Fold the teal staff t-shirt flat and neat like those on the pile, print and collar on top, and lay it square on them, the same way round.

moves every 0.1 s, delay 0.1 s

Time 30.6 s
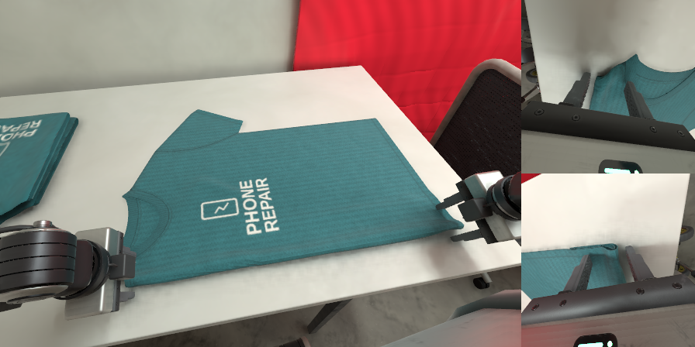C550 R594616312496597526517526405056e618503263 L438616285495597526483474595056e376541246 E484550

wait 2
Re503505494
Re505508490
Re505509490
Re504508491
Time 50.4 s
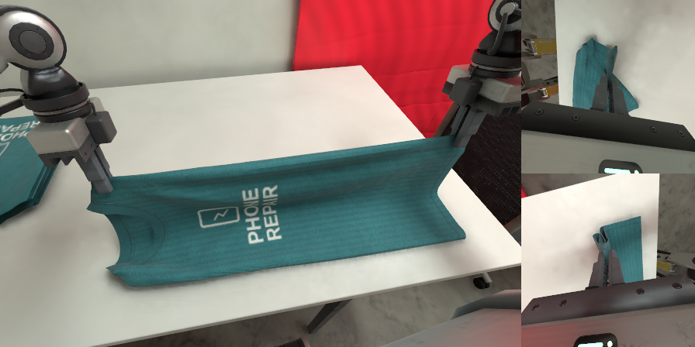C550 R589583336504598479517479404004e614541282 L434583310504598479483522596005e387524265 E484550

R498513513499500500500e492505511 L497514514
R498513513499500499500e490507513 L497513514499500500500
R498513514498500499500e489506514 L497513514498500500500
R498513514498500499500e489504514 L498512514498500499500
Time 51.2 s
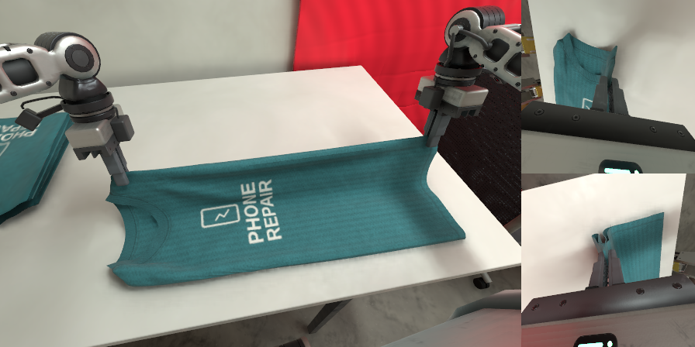C550 R587594348504596474516473405004e605546293 L432594322505596474483527595005e396530273 E484550

R497512514 L498513514
R497512514499500500500 L497513514
R498513513 L497513513500500500500
R498513513 L498512514
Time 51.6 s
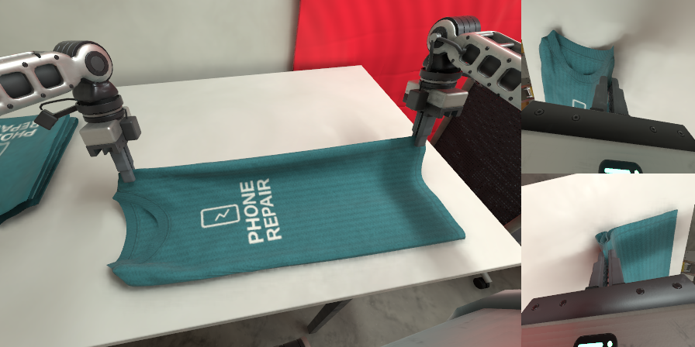C550 R586600354505596471516471406004e598547299 L430600328505596472483529594005e402534278 E484550

R498513513501500500500 L498512514
R498513513502500500500 L498513514502500500500
R498513513502500500500 L497513514503500501500
R498513514503500500500 L497513513503500501500
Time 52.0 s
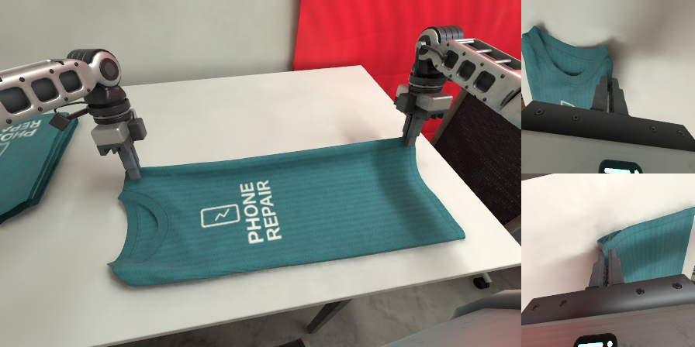C550 R585606360505596472516472405004e592549303 L430606334505596472483528594005e409538281 E484550

R498513513503500500500 L498513513503500501500
R498512512503500500500 L498513513504500501500
R498511512504500501500 L498512512504500501500
R499510510504500501500 L498509510503500500500
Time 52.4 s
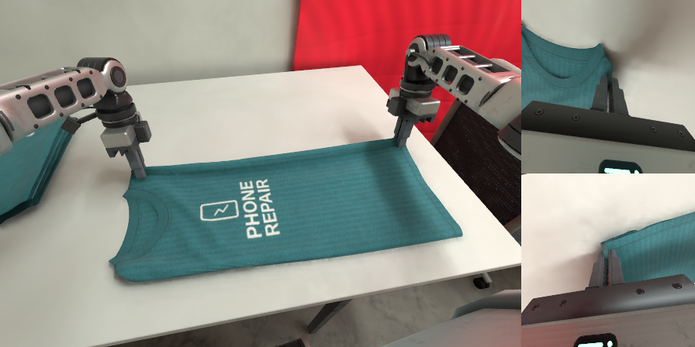C550 R584611366504597476516476404004e587550307 L429611340504597477483524596005e415541283 E484550

R499507507503500500500 L499507508503501500500
R499505505 L499505505
R500503503501500500500 L499503503502500501500
R500501501
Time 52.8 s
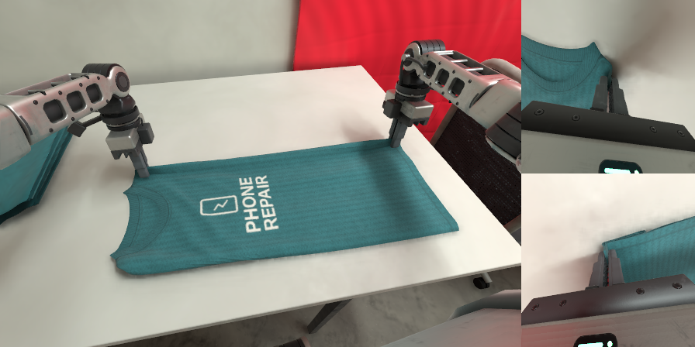C550 R584615369504598480517480403004e584551308 L428615343504598480484520597005e419543285 E484550

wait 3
L500500500
hold
hold
R500500500500500500520 L500500500499500500519
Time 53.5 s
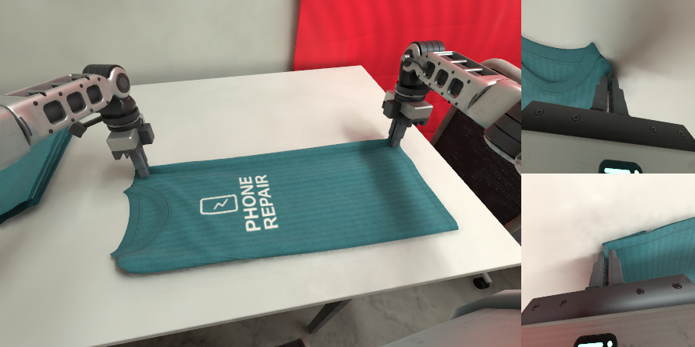C550 R584615369503598481517481403004e584551308 L428615344503598482483519597005e419543284 E484550

hold
hold
hold
R500500501501500500500 L500501501501500500500
R500501503 L500501503502500500500
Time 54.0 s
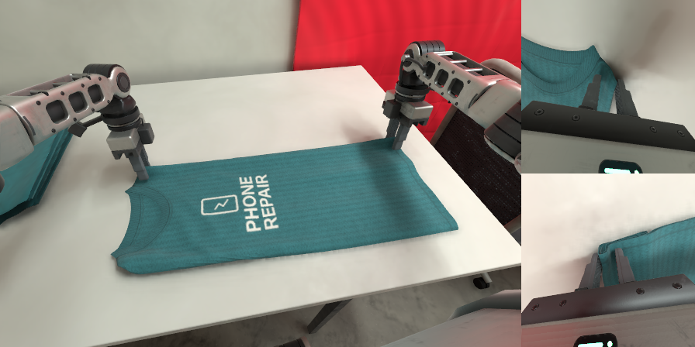C550 R584615369503598481517481403024e584551308 L428615344503598481483520597024e420543285 E484550

R499501505503500501500 L499501505503500500500
R498501509505500501500 L498501508505500501500
R498501511507500501500 L498501511507500501500
R497501513508500501500 L498500513508500501500
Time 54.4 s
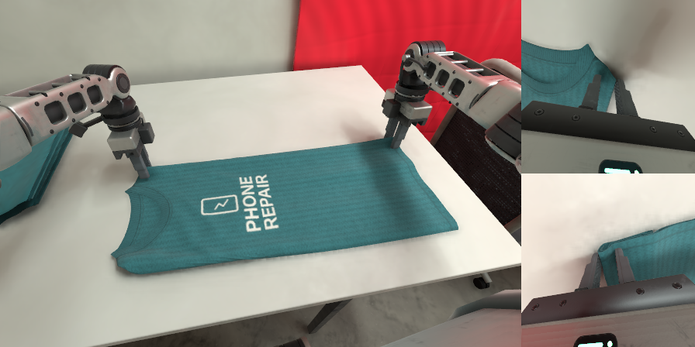C550 R584615371503599485517485402024e585551308 L427616346503599486483515598024e419543284 E484550

R498500513508500501500 L498499513508500501500
R498498512508500502500 L498498512508500501500
R498495510507500502500 L498495511507500501500e494493499
R499490508505500501500 L499490508505500501500
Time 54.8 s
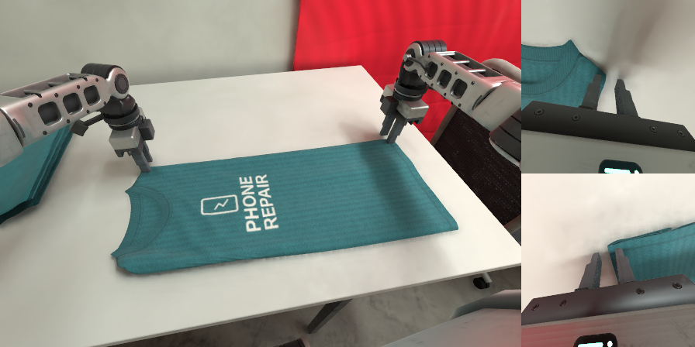C550 R582615377501600497517497401024e586552307 L426615351501600497483503599024e416543283 E484550

R499487505504500500500 L499487505504500501500
R500487502503500500500 L499487502503500501500
R500487500 L499487500
R500487500501500501500 L500487499501500500500
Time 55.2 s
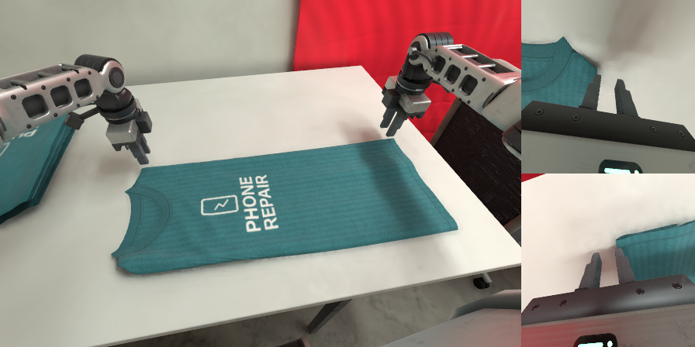C550 R582610379500600504517504402024e589550305 L426610354499600504483496598024e413539283 E484550

R500487498 L501487498
R501488496 L501488497
R501491497 L500490497
R500494498 L500494498
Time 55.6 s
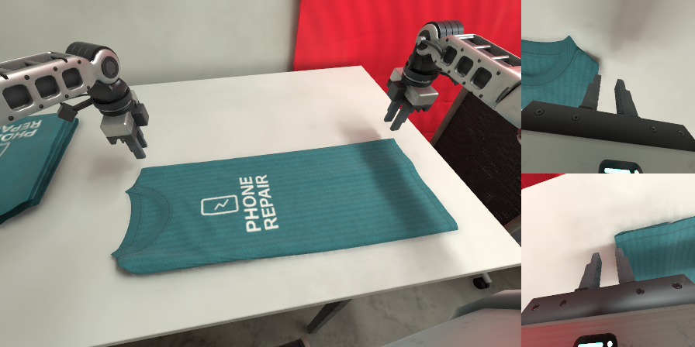C550 R582605379499600505517505402024e592549304 L426605353499600505483495598024e409536282 E484550

R500496499 L501497499
hold
R500500500
hold
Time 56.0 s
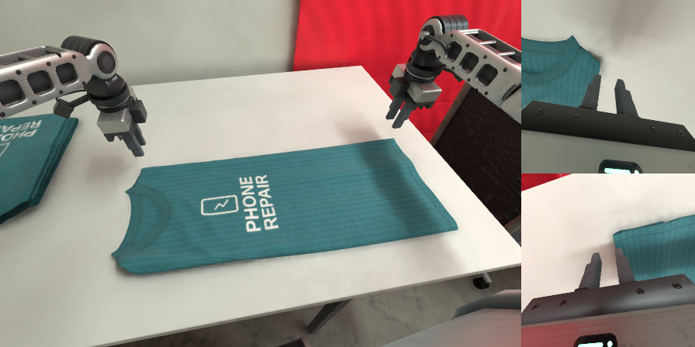C550 R582603378499600505517505402024e593548304 L426603353499600505483495598024e408535281 E484550

hold
R499500499500501500536 L500500499500500500536
R497501497 L501500499500501500500
R495501494500503500500 L501500499500503500500
R492501491500506500500 L503501499500504500500
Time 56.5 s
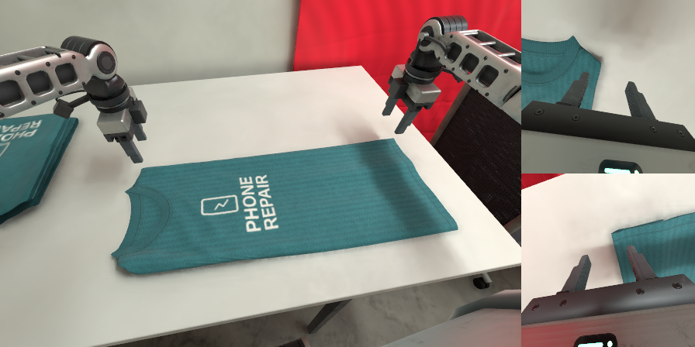C550 R581603377499600505515505401060e593548303 L427603352499600505484495599060e408535281 E484550

R489500488500508500500 L503501498500505500500
R487500485500509500500 L504501498500506500500
R484501482500511500500 L505501498500508500500
R482502479499513500500 L506501497499509501500
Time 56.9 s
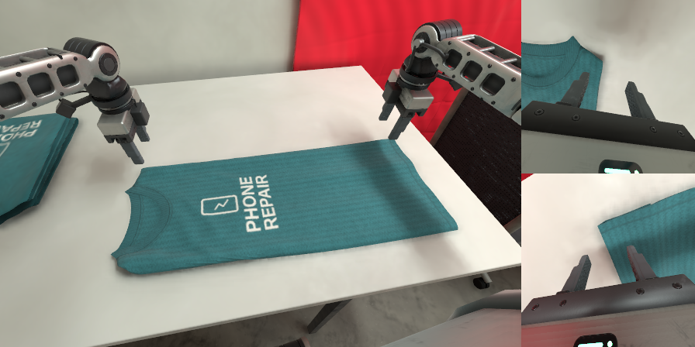C550 R576603371500600505503505400060e597549300 L428603352500600505493495600060e408535281 E484550

R479501477499514501500 L507501497499510501500
R477501475499515501500 L507502497500511500500
R476502474499516500500 L507502496500511500500e499496500
R476502474499516500500 L507501496499511500500e501497501
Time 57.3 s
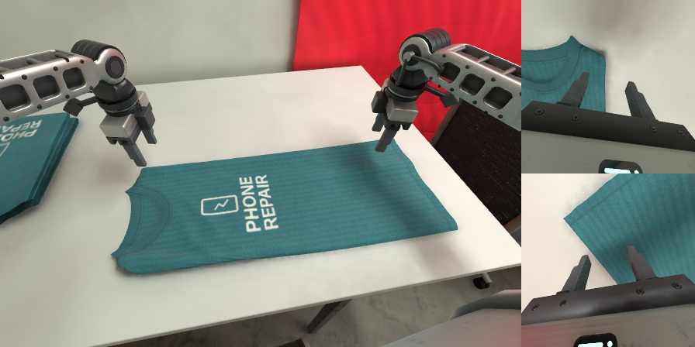C550 R567604361500600504481504402060e601550296 L431604350500600504509496600060e408535281 E484550

R476502474500516501500 L508500497499512500500e501499500
R476502474500517501500 L508502497500512500500
R476501474499517501500 L508502497500511500500
R476501474499516501500 L507501497499511500500
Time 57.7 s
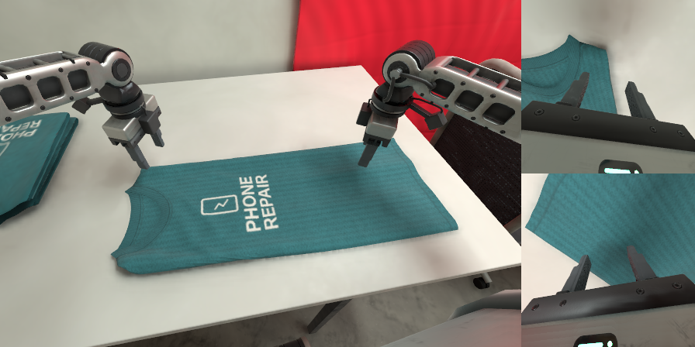C550 R556604349501600504457504410060e603551293 L435604349500600503526497596060e408534281 E484550

R476502474499516500500 L507501497499511500500
R476502474499516500500 L508501496500511500500
R476502474499516501500 L508502496500511500500
R477502474499516501500 L507502496499511500500
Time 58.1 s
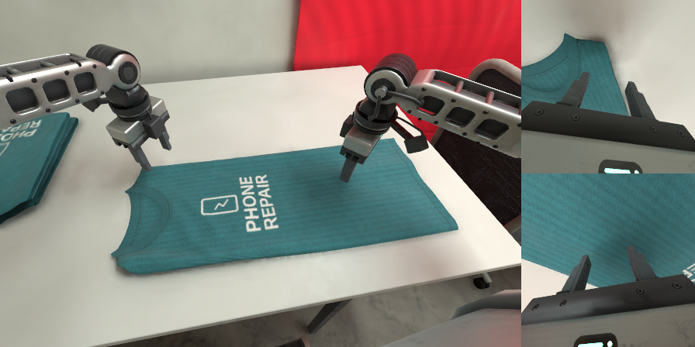C550 R546605338501600503437503422060e603554292 L438605347501600503542497591060e409535281 E484550

R476501474499516500500 L508501497499512500500
R476501473499517500500 L508501497500512501500
R476502474499517500500 L507502496500511501500
R477502474499516500500 L507502496499511500500
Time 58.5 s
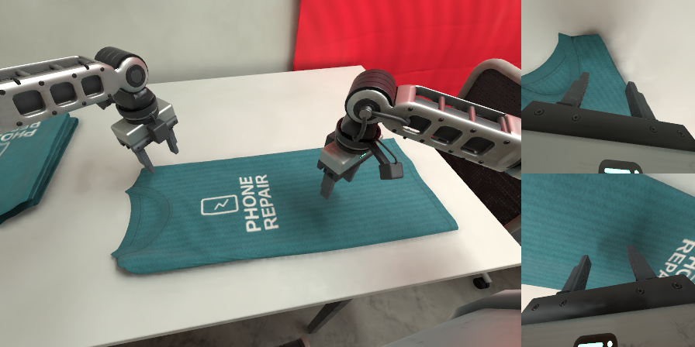C550 R535606326501600502420502440060e600558293 L441606346500600502558498582060e409535282 E484550

R476502474500516501500 L508501497499511500500
R477501474500516501500 L508501497500511500500
R478501476499515500500e485511506 L507501497500511500500
R480501478499514500500e486506508 L505502497499510500500
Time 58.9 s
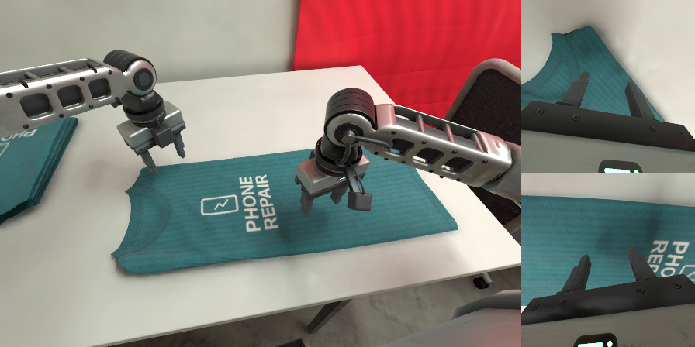C550 R525606315500600501408501461060e594564294 L444606344500600501571499571060e410536282 E484550

R483501482500512500500e488503508 L505501497499508500500
R485501484500510501500e490501507 L505501498500507500500
R488501487499508501500e491498507 L504500499500506500500
R491501491499506500500e493499506 L503500499500504500500
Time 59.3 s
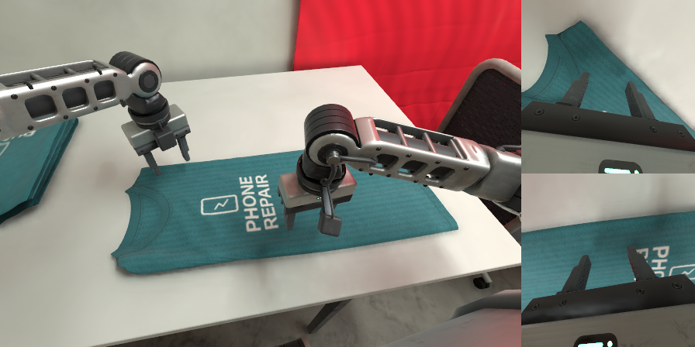C550 R518607307500600501403500478060e589565298 L447607343500600500579500562060e411536282 E484550

R494500494500504500500e495499504 L502501499500502500500
R496500496500502500500e498497504 L501500499500501500500
hold
R500500500 L500500500
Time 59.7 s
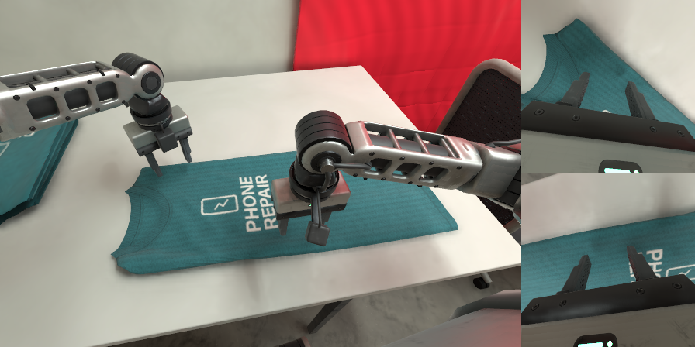C550 R515607304500600500402500483060e586564300 L447607343500600500581500559060e411536282 E484550

hold
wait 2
R499500500 L501500500500501500500 B500500498
L502500501 B500500496
R499500500 L503500502 B500500494
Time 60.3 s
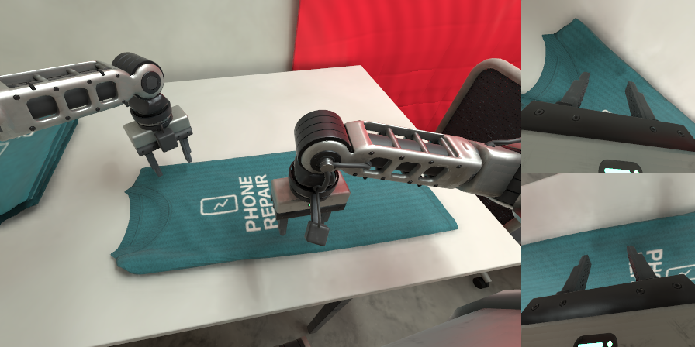C550 R515607304500600500402500483060e586564300 L448607343500600500581500558060e411536282 E484550

R498500501500499500500 L503500501e504497503 B500500493
R497500501 L503500501500501500500 B500500491
R496500500500499500500 L503500502 B500500489
R495500500500498500500 L504500501500501500500 B500500487
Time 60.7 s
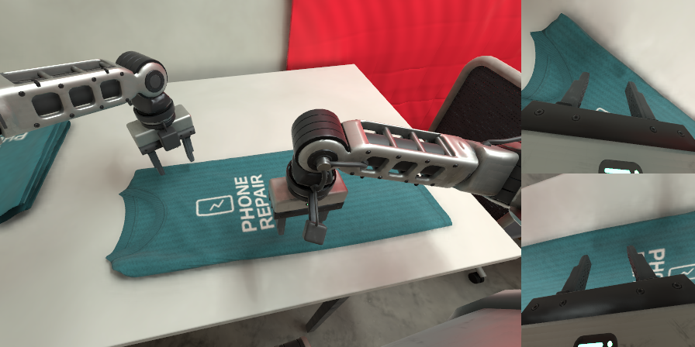C550 R514607304500600500402500482060e585565301 L449607343500600500582500558060e412535283 E484550

R494500501500498500500 L503500501 B500500486
R493500502500498500500 L503500501500501500500 B500500485
R491500502500497500500 L503500501 B500500483
R491500501500497500500 L503500501 B500500482
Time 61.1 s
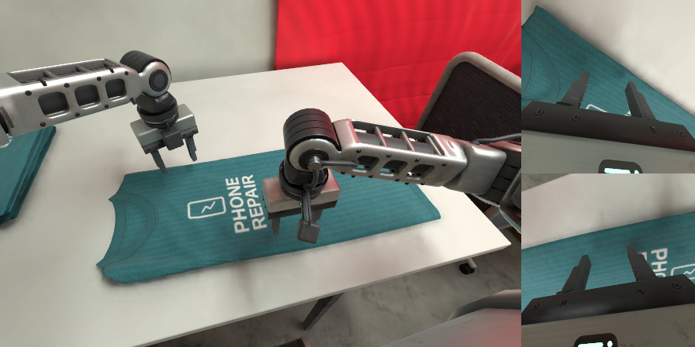C550 R511607305500600500402500478060e582565302 L450607344500600500582500557060e413535283 E484550

R491500501500497500500 L503500501 B500500481
R489500501500496500500 L503500501500501500500 B500500480
R489500501500496500500 L502500501 B500500478
R489500501500496501500 L502500501 B500500477
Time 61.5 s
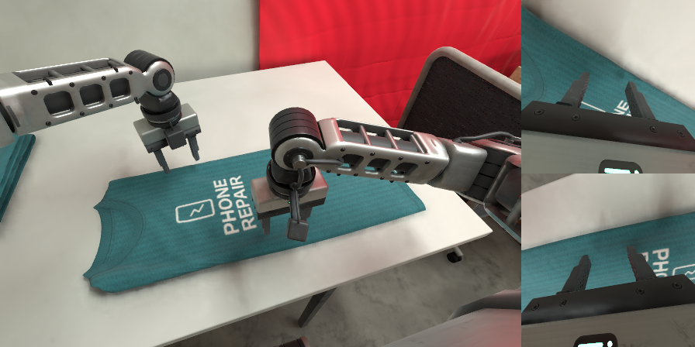C550 R507607305501600500404500473060e577566304 L452607344500600500583500556060e414536283 E484550

R488500501500496501500 L502500501 B500500477
R487500501500496500500 B500500477
R486500500500496500500 B500500477
R486500500500496500500 L501500500500501500500 B500500476
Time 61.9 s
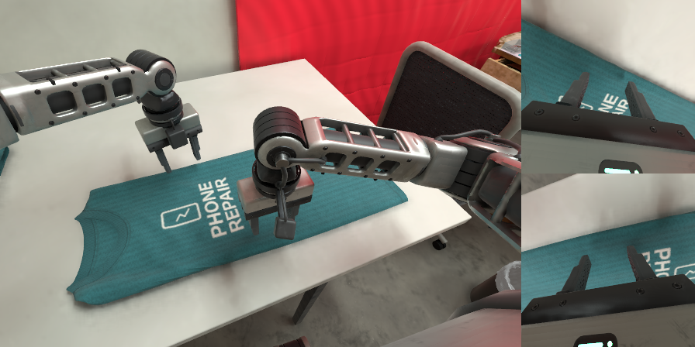C550 R501607306500600500406500467060e572567306 L452607345500600500583500556060e415536284 E484550

R486500500500495500500 B500500476
R487500500500495500500 L501500500 B500500476
R487500499500496500500 B500500476
R486500499500496500500 B500500477
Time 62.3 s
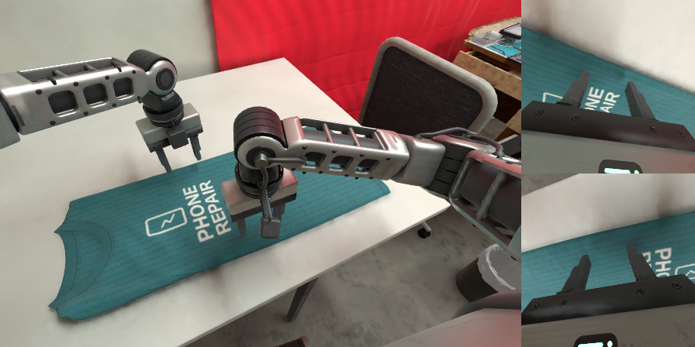C550 R496607306500600500408500461060e566567308 L452607345500600500583500555060e415536284 E484550

R486500499500495500500 L499500500 B500500478
R486500499500495500500 B500500478
R487500499500496500500 L499500500 B500500478
R488500498500496500500 L499500499500499500500 B500500480
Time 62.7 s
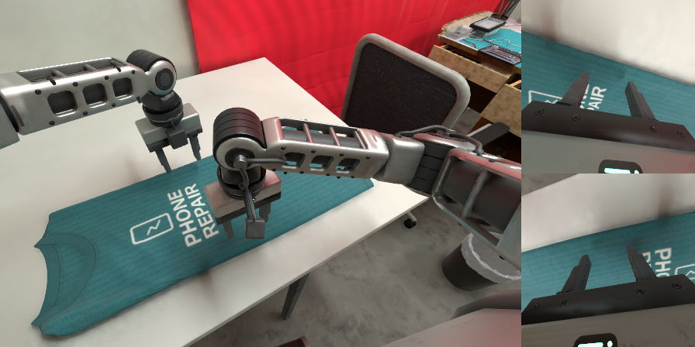C550 R489607305501600500411500454060e560567309 L452607345500600500583500555060e415536284 E484550

R488500498500496501500 L498500499 B500500481
R487500498500496501500 L497500499 B500500482
R489500498500496500500 B500500483
R490500498500496500500 L498500500500499500500 B500500485
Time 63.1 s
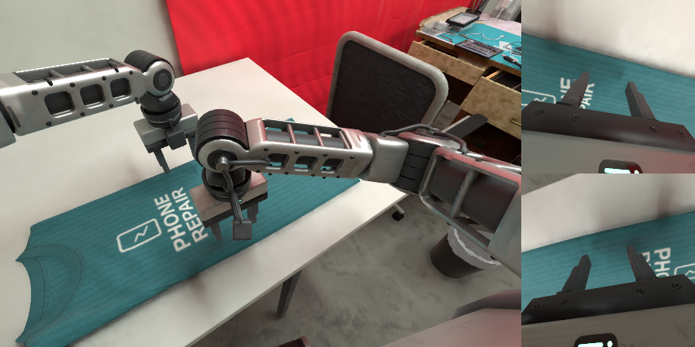C550 R484607304500600500414500449060e554567310 L451607344500600500583500556060e414536284 E484550

R490500498500497500500 L497500499 B500500487
R491500498500497500500 L496500499 B500500488
R492500498 L496500499 B500500489
R493500499500498500500 L497500499500499500500 B500500491
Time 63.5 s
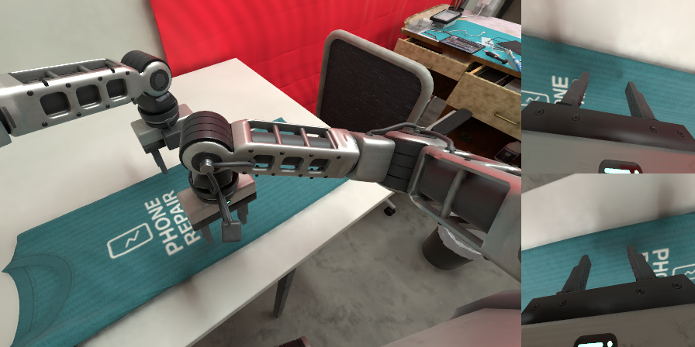C550 R480607303500600500417500445060e550567310 L450607344500600500582500557060e414536283 E484550

R494500499500498500500 L497500498 B500500493
R495500498500498500500 L497500498500499500500 B500500495
R496500498 L496500499 B500500497
R497500499500499500500 L496500499500499500500
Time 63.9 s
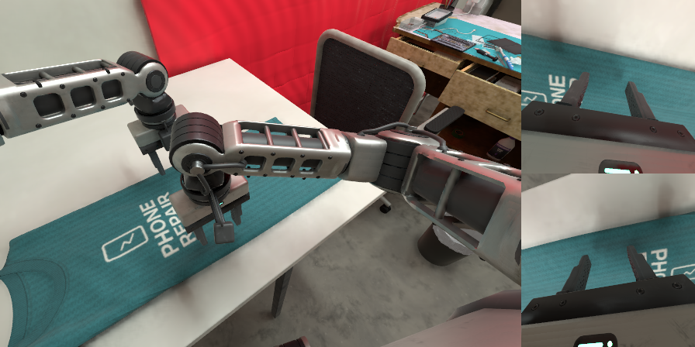C550 R477607303500600500418500442060e548567310 L449607343500600500582500558060e412536283 E484550

R497500500500499500500 L496500498
hold
R499500500 L499500499
hold
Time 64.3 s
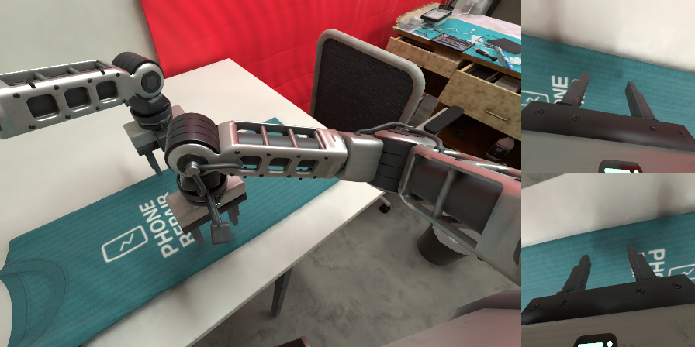C550 R476607303500600500419500442060e547567310 L447607343500600500581500558060e411535282 E484550

hold
R500502500 L500502500
R500504500e501495503 L499504500
R499508500e501494504 L499508500
R499510500e501497502 L498511500
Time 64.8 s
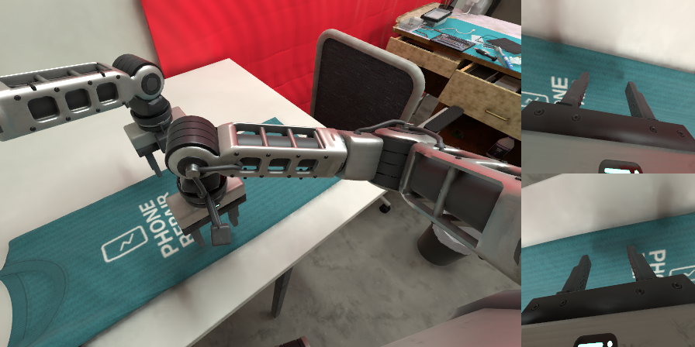C550 R476608303500600500419500442060e547566310 L447608343500600500581500558060e411536282 E484550

R499513499500499500500e501501499 L498514499500499500500
R499515500 L498515500
R498514499 L498515500
R499512499 L498513500
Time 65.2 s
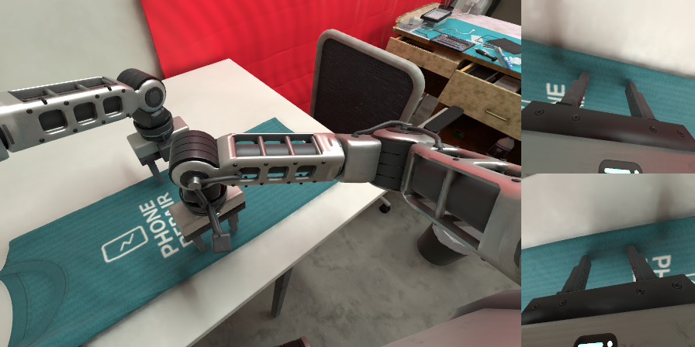C550 R476614302500600500419500441060e547566310 L446614342500600500581500559060e412539282 E484550

R499509500 L499509500
R500505500500499501500 L499505500
R500503500
R500503500500500500500
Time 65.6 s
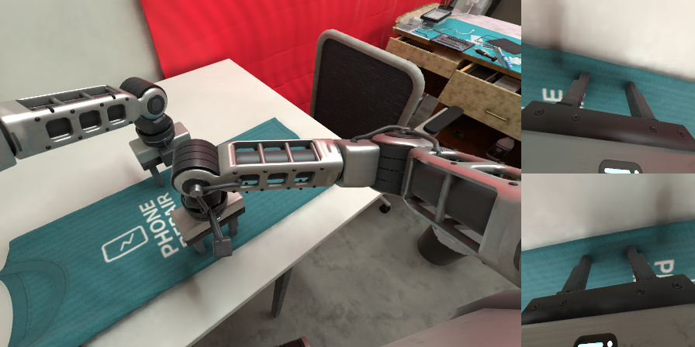C550 R475617302500600500420500440060e547568310 L446617343500600500581500559060e412541282 E484550

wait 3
R500503500500500500497 L499502500500499500497
hold
R500503500500500500497 L499502500500500500497
hold
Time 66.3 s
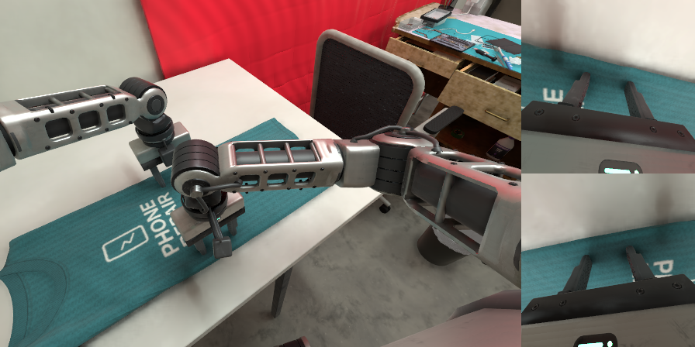C550 R475617302500600500420500441057e547568310 L446617343500600500580500560057e412541282 E484550

R500503500500500500497 L499502500499500500497
hold
R501503500499500499497 L500502499500500500497
hold
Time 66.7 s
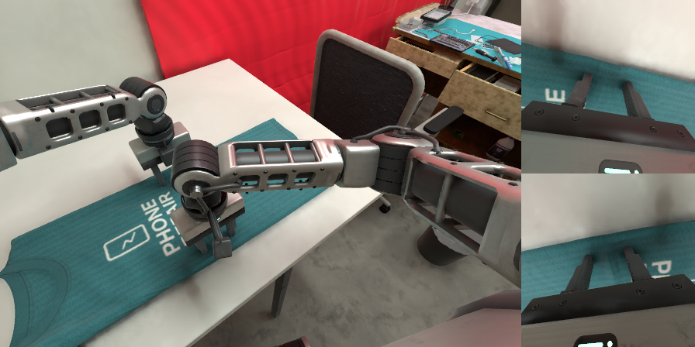C550 R475617302499600500420500440052e547568310 L446617343500600500580500560052e412541282 E484550

R500503500500500500497 L500502500500500500497
hold
R501503500500500500497 L500502500500500500497
hold
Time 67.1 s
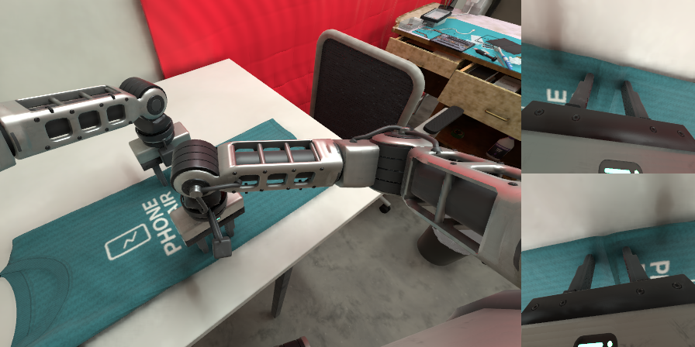C550 R475617302500600500420500440046e547568310 L446617343500600500580500559046e412541282 E484550

R501503500500500499497 L499502500499500500497
hold
R501503500500500500497 L500502499500500500497
hold
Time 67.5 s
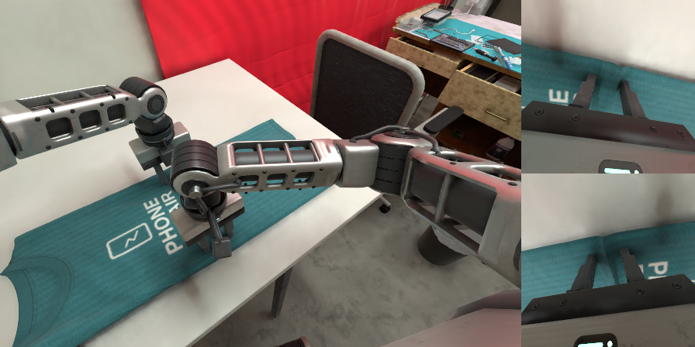C550 R475617302500600500420500440041e547568310 L446617343500600500581500559040e412541282 E484550

R501503500499500500497 L499502500500500500497
hold
R500503500500500499497 L500502500499500500497
hold
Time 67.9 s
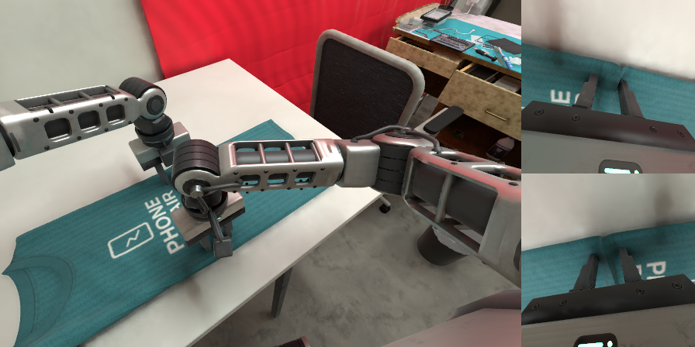C550 R475617302499600500420499440035e547568310 L446617343500600501581500559035e412541282 E484550

R501503500500500500497 L500502500500500500497
hold
R501503500499501500497 L499502499500500500497
hold
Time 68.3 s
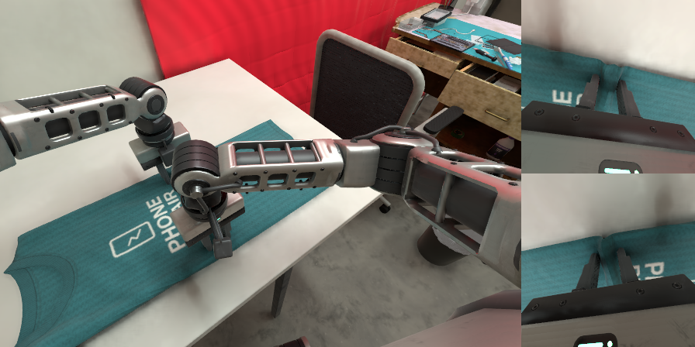C550 R475617302499600501420500440029e547568310 L446617343500600500581500559029e412541282 E484550

R500503500500500499497 L499502500499499500497
hold
R501503500500500500497 L500503500500500500497
hold
